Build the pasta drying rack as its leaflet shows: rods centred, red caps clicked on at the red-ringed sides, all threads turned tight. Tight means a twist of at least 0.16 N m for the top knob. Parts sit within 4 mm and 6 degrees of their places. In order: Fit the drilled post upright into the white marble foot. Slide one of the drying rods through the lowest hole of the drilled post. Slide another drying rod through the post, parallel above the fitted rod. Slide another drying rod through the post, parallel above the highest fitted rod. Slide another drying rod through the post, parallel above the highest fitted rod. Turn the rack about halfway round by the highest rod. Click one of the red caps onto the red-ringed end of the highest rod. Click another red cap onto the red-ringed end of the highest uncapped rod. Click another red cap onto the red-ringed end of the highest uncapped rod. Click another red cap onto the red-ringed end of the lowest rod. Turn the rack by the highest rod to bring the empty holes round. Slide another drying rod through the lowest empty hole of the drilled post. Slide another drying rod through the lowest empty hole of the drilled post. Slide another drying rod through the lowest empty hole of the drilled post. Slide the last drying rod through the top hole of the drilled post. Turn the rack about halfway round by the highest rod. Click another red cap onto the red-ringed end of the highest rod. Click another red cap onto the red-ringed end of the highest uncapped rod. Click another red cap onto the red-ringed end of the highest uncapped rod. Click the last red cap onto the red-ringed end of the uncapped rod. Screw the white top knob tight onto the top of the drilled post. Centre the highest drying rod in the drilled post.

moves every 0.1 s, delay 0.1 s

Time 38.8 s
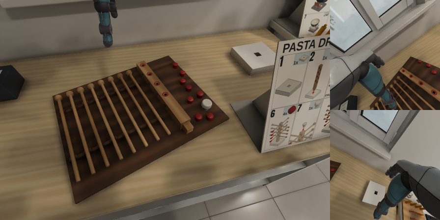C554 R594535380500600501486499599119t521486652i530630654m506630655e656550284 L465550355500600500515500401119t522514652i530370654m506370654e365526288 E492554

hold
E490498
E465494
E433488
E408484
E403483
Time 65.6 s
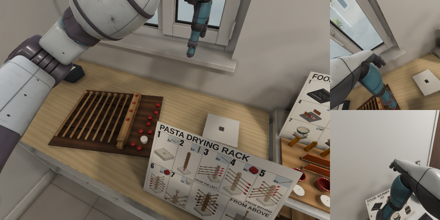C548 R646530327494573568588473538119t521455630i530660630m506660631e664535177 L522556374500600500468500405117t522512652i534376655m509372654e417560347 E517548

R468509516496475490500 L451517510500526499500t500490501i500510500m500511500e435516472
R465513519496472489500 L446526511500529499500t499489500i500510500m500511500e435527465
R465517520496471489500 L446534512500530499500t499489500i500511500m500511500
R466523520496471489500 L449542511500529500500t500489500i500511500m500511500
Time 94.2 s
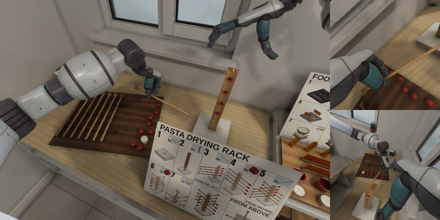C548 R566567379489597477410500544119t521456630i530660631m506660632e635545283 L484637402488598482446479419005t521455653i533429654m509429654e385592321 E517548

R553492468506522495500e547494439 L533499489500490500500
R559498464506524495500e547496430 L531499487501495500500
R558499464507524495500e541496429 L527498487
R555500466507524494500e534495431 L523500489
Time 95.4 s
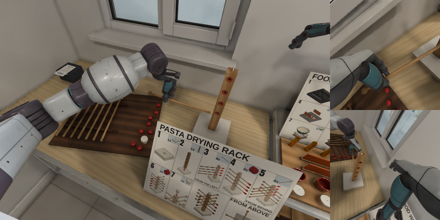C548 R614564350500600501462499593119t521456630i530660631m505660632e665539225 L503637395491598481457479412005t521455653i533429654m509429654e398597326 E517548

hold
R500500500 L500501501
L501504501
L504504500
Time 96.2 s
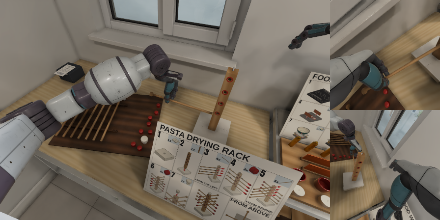C548 R614564350500600501462499592119t521456630i530660631m505660632e665539225 L505638394491598481457479412005t521455653i533429654m509429654e400598326 E517548

L503499499
hold
L500500500
hold
L505499497
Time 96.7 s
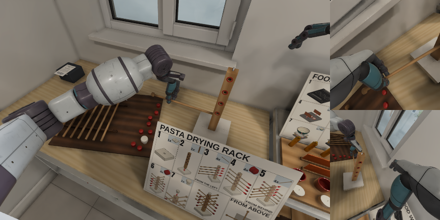C548 R614564350500600501462499592119t521456630i530660631m505660632e665539225 L507638394491598481457479412005t521455653i533429654m509429654e401598327 E517548

L515497493500500501500
L528497486500500502500
L539498481
L546500477e533506508
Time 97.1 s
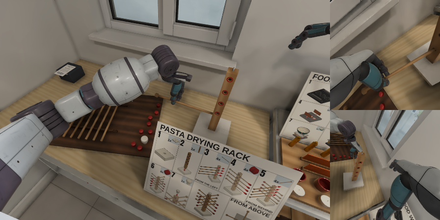C548 R614564350500600501462499592119t521456630i530660631m505660632e665539225 L514637390490598481457478412005t521455653i533429654m509429654e405599328 E517548

L549499476e535506508
L548499476e537506507
L548500476e539508506
L543499479e535506504
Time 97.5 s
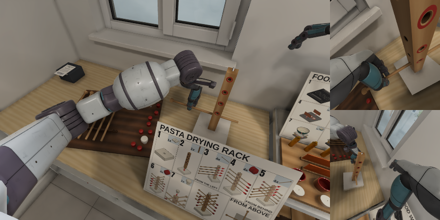C548 R614564350500600501462499592119t521456630i530660631m505660632e665539225 L533637381489598481458478412005t521455653i533429654m509429654e419602331 E517548

L536500482e529505503
L523500489t500494498i500503499m500503498
L510501494t499500500i500501500m500501500
Lt500501500i500499500m500499500
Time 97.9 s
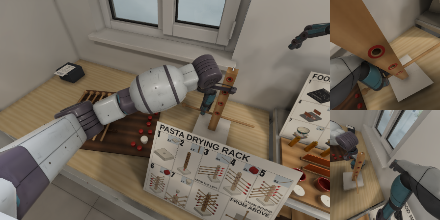C548 R614564350500600501462499592119t521456630i530660631m505660632e665539225 L545637375489598481458478412005t521455653i533429654m509429654e431604332 E517548

hold
Lt500501500i500499500m500499500
Li500499500m500498500
Lt500504500i500496500m500496500
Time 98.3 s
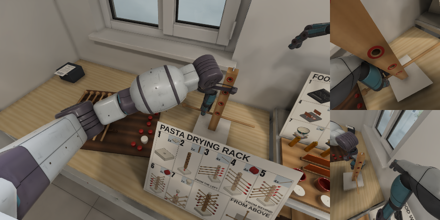C548 R614564350500600501462499592119t521456630i530660631m505660632e665539225 L546637374489598481458478412009t521457653i533427654m509428654e432604332 E517548

hold
Lm500498500
Lm500499500
hold
Lt501500500
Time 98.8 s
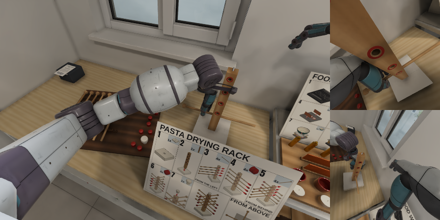C548 R614564350500600501462499592119t521456630i530660631m505660632e665539225 L545637374489598481458478412016t521460653i533423654m509424654e432604332 E517548

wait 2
L497486502
L491474505
L474474514
L456488521
L445496526500501500500e454490495
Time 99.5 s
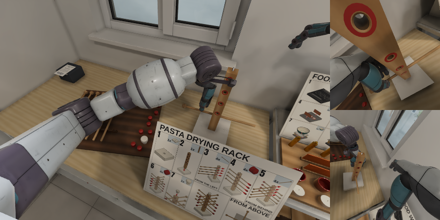C548 R614564350500600501462499592119t521456630i530660631m505660632e665539225 L541630377489598482457479412016t521460653i533423654m509424654e429601334 E517548

L443498526500503500500e452489493
L441498523500509500500e449487491
L438502519500516500500e445487487
L435503517500522500500
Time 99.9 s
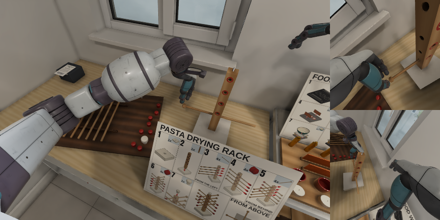C548 R614564350500600501462499592119t521456630i530660631m505660632e665539225 L519629387488598482453479414016t521460653i533423654m509424654e410597331 E517548

L433506515499526500500
L433508514499528500500
L433510514500528499500
L434513514500527499500
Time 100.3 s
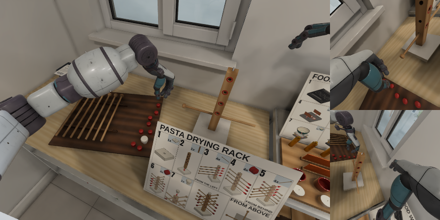C548 R614564350500600501462499592119t521456630i530660631m505660632e665539225 L492630393483598487427478435016t521460653i533423654m509424654e389591324 E517548

L434515514499527500500
L435518514499528500500
R500500500 L435520514499528500500
L435522513500527500500e484491491
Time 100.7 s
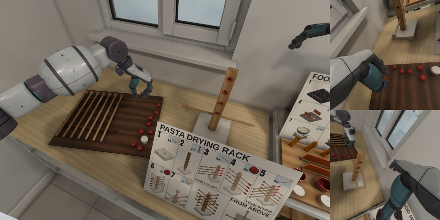C548 R614564350500600501462499592119t521456630i530660631m505660632e665539225 L466636399480598494408479468016t521460653i533423654m509424654e375586317 E517548

L437523512500526501500e489492494
L443525511500523501500
L455527509500520501500
L473526506500512501500
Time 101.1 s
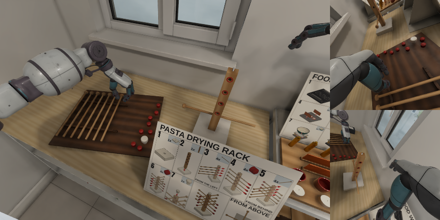C548 R614564350500600501462499592119t521456630i530660631m505660632e665539225 L441645404479598501402479502016t521460653i533423654m509424654e370584314 E517548

L490522503500505501500
L500513500
hold
hold
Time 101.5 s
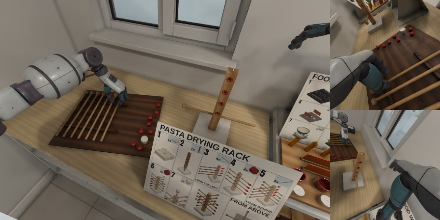C548 R614564350500600501462499592119t521456630i530660631m505660632e665539225 L433654406480598503403479513016t521460653i533423654m509424654e371586313 E517548

L500500500
hold
L499506499
L498516497
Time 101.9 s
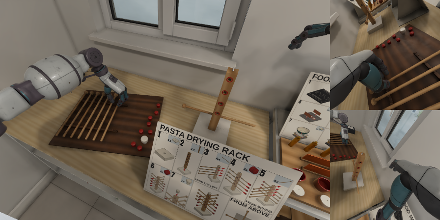C548 R614564350500600501462499592119t521456630i530660631m505660632e665539225 L433654406479598503403479513016t521460653i533423654m509424654e371586313 E517548

L497523496
L498522497
L499515499500500500500
hold
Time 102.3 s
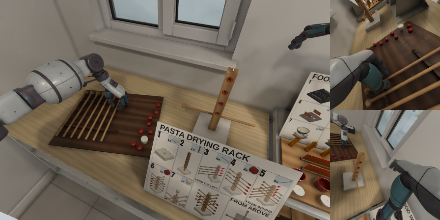C548 R614564350500600501462499592119t521456630i530660631m505660632e665539225 L433661405479598503403479513016t521460653i533423654m509424654e371589312 E517548

hold
hold
Lt500496500i501502500m500503500
Lt500495500i501504500m500504500
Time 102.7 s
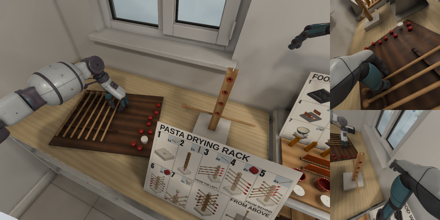C548 R614564350500600501462499592119t521456630i530660631m505660632e665539225 L433663404479598503403479513016t521460653i533423654m509424654e372589312 E517548

Lt500495500m500504500
Lt500495500i500504500m500504500
Lt499500500i500504500m500504500
Li500505500m500499500
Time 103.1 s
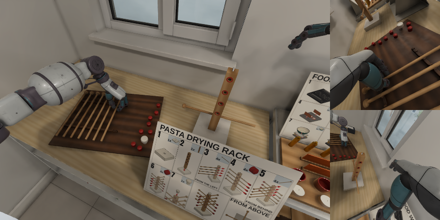C548 R614564350500600501462499592119t521456630i530660631m505660632e665539225 L433663404479598503403479513008t522456654i534427654m509428654e372589312 E517548

Lt500496499i499501500m500501500
Lt501488497i499502499m500503499
Lt502483495i498504498m500507497
Lt502483494i499506497
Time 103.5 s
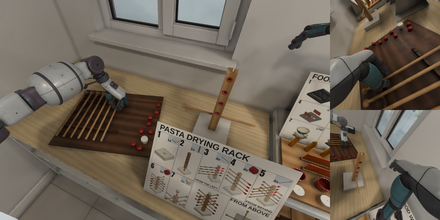C548 R614564350500600501462499592119t521456630i530660631m505660632e665539225 L433663404479598503403479513006t521455654i534429655m509428655e371589312 E517548

Li499508497m499508496
hold
hold
L501485500
L503469500500498500500
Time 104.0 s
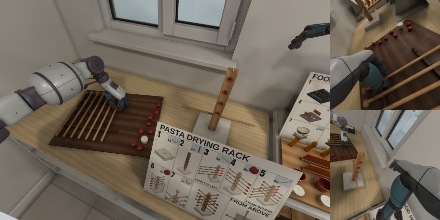C548 R614564350500600501462499592119t521456630i530660631m505660632e665539225 L433663404479598503403479513004t522454653i534429654m509429654e372589312 E517548

L513453501500492500500e492482503
L525450499499484500500
L537451499500477500500
L544458498500473500500
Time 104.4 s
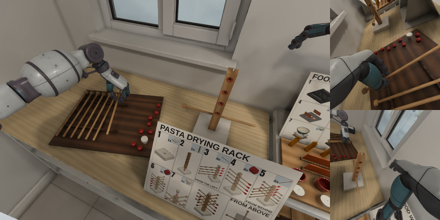C548 R614564350500600501462499592119t521456630i530660631m505660632e665539225 L439644404478598500402478498004t522454653i534429654m509429654e369584313 E517548

L547465498500471499500
L547468498500470499500
L546472499500470499500
L546476499500470499500
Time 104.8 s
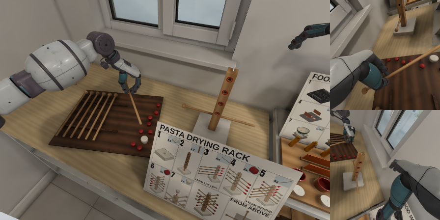C548 R614564350500600501462499592119t521456630i530660631m505660632e665539225 L458630403480598492411478460004t522454653i534429654m509429654e371582316 E517548

L547481498500470500500
L547484498500470500500e523504517
L547489498500471500500
L545492497500473500500
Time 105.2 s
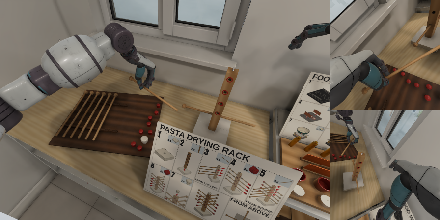C548 R614564350500600501462499592119t521456630i530660631m505660632e665539225 L477623402485598484435478427004t522454653i534429654m509429654e379584322 E517548

L541495495500479500500
L536497492500486500500
L532499489500493500500
L529499488
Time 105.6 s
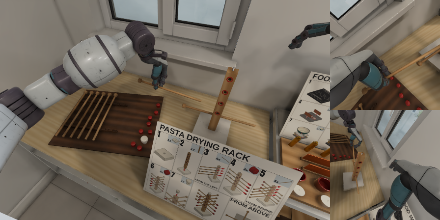C548 R614564350500600501462499592119t521456630i530660631m505660632e665539225 L493621400490598481456478413004t522454653i534429654m509429654e391587328 E517548

L525500488501500500500
L521500489
L512500493
hold
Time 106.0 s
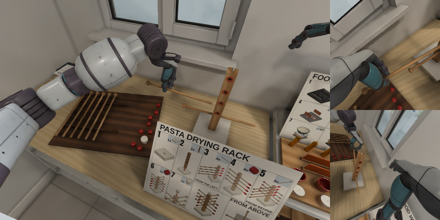C548 R614564350500600501462499592119t521456630i530660631m505660632e665539225 L502621395490598481457479412004t522454653i534429654m509429654e397589330 E517548

L500500500
hold
hold
L501501501
L502502502
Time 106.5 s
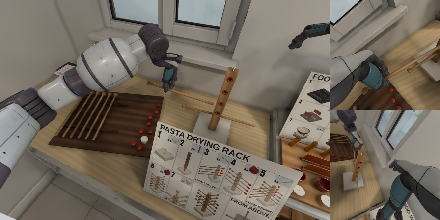C548 R614564350500600501462499592119t521456630i530660631m505660632e665539225 L503621395490598481457479412004t522454653i534429654m509429654e398590330 E517548

L504502500
L507501498e504498502
L509500496
L509499496
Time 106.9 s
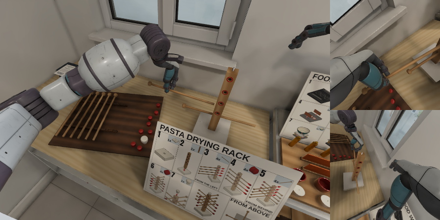C548 R614564350500600501462499592119t521456630i530660631m505660632e665539225 L504622395490598481457479412004t522454653i534429654m509429654e400590331 E517548

L506501497
hold
L500500500
hold
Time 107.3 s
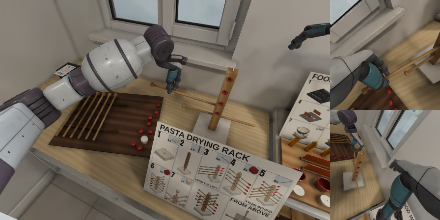C548 R614564350500600501462499592119t521456630i530660631m505660632e665539225 L507622394490598481457479412004t522454653i534429654m509429654e401590331 E517548

hold
L510499494500499500500
L521499487500498500500
L535500481
L542500479
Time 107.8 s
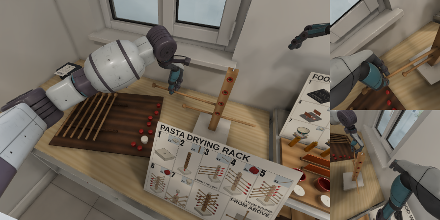C548 R614564350500600501462499592119t521456630i530660631m505660632e665539225 L511622392491598481458479412004t522454653i534429654m509429654e404591332 E517548

L547500477e535506510
L548499477e537505510
L548500476e539505508
L547499477t501485496e540505506
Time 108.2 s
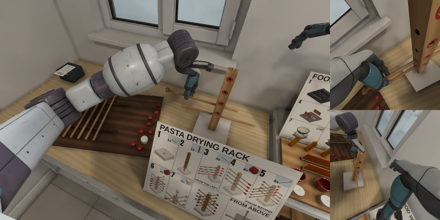C548 R614564350500600501462499592119t521456630i530660631m505660632e665539225 L528621383490598481458479412004t522454653i534429654m509429654e417593335 E517548

L540499481e534504504
L530500486t501489497i499506498m500506498e526503503
L516500492t500496498i499502499m500502499
Lt500500499i500499500m500499500
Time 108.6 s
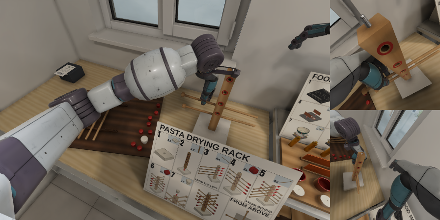C548 R614564350500600501462499592119t521456630i530660631m505660632e665539225 L544621375490598481459479412005t521454653i534429654m509429654e431595338 E517548

Lt500500499
L499500500t500501500i500499500m500499500
Li500499500m500499500
Lt500503500i500497500m500497500
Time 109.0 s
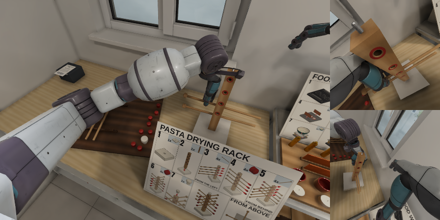C548 R614564350500600501462499592119t521456630i530660631m505660632e665539225 L546621374490598481458479412008t521456653i534427655m509427655e432595338 E517548

Lt500504500i500496500m500496500
Li500497500m500497500
Li500499500
hold
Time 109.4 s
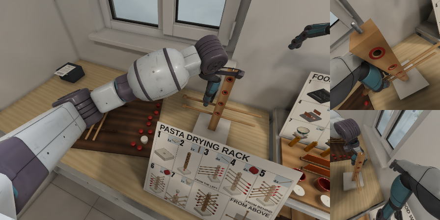C548 R614564350500600501462499592119t521456630i530660631m505660632e665539225 L546621374490598481458479412015t521459653i534423655m509424654e432595338 E517548

Lt500501500
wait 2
L498487501
L493475503
L477475511
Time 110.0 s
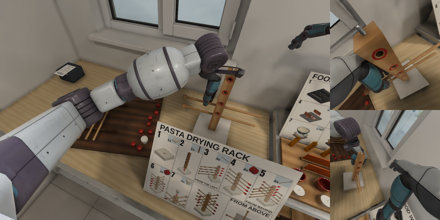C548 R614564350500600501462499592119t521456630i530660631m505660632e665539225 L545618375491598481458479412016t521461653i534423655m509423655e432595338 E517548

L461487518
L450495525e457492495
L447497525499501500500e455491494
L445499523499505500500e452491491
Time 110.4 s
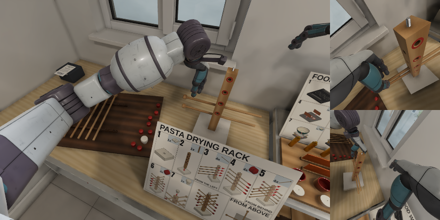C548 R614564350500600501462499592119t521456630i530660631m505660632e665539225 L530613382490598481458479412016t521461653i534423655m509423655e422591338 E517548

L444502519500510500500
L442502517500516500500
L440505514500521500500
L438509513500523500500
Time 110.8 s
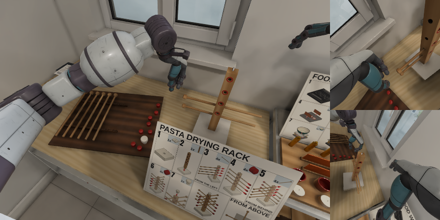C548 R614564350500600501462499592119t521456630i530660631m505660632e665539225 L507613390487598483444479420016t521461653i534423655m509423655e402588333 E517548

L438512513500523500500
L438515513500523500500
L440517513500523500500e462489478
L441520512499523500500e467489480
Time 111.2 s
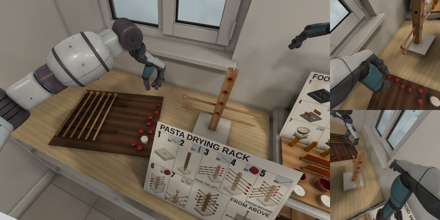C548 R614564350500600501462499592119t521456630i530660631m505660632e665539225 L482618395483598488421479442016t521461653i534423655m509423655e383584324 E517548

L441522512499523500500
L442526512500522500500
L443527512500522500500
L444529512500521500500
